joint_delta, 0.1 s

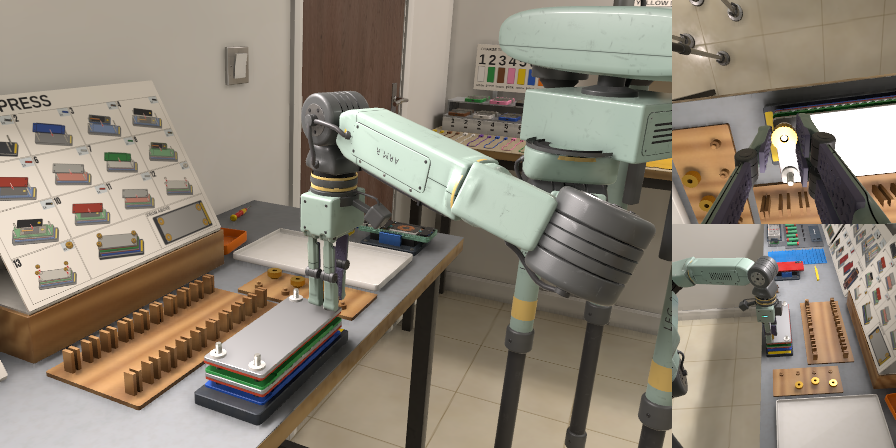R joints -45 99 70 126 70 101 163, 564 -120 936, 0 0 -100, 93 38 0, 24. Torso joints 618. Base. Camera 1034 572 1306, -54 -78 -31, -83 56 3

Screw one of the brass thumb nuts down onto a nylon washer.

R498500498504503498498514 B500500500
